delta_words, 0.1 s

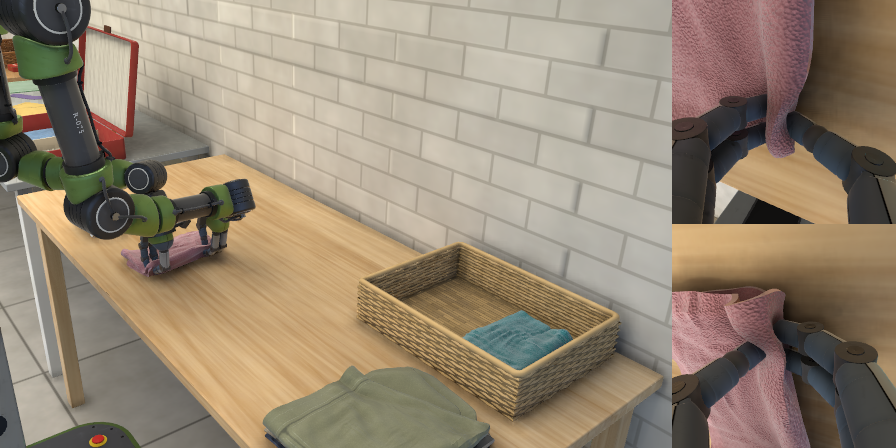R -309 753 1526, -21 94 27, 62 34 -70, 4, tips 0 -20 145, 12 1 146, -12 2 146. L -422 752 1420, -21 94 26, 62 34 -71, 5, tips 0 7 143, 12 -15 146, -12 -15 146. Base. Camera 777, 1 41 91, 100 -2 0

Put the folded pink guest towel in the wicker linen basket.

R left 1 up 15 away 2 tipnear 1 tipright 1 close 4t500527488i500480488m500482490 L left 2 up 14 away 2 tipnear 2 tipright 1 close 5t500477487i500521490m500522490 B500500500
